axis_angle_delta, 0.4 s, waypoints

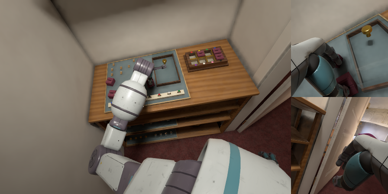R 428 -70 624, 56 13 -82, 83 -17 53, 30, tips 21 33 154, 30 83 155, 6 83 154. L 531 664 869, 3 2 -100, -68 -73 -4, 66, tips 21 -14 153, 30 -101 155, 6 -101 155. Base. Camera 61 249 1604, 38 40 -83, 51 -84 -18

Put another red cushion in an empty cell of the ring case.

right position: 0.0 0.0 0.0; thumb: 0.0 0.0 0.0; index: 0.0 0.0 0.0; middle: 0.0 0.0 0.0
left position: 0.6 0.7 -0.1; rotation: 0.56 -0.83 0.03 0.2; gripper: 6.6; thumb: 0.0 -0.1 0.0; index: 0.0 0.0 0.0; middle: 0.0 0.0 0.0
base: 0.0 0.0 0.0
